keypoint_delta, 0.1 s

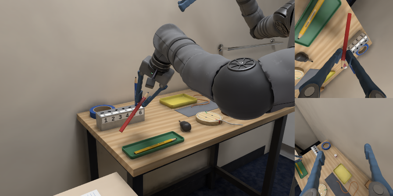R 154 -31 1170, -80 57 15, 9 -12 99, 124. L -17 288 802, -33 85 41, -84 -46 29, 11. Camera 428, 0 33 94, 100 0 0

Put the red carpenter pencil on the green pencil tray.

R500500500 L528518502507514473486504472
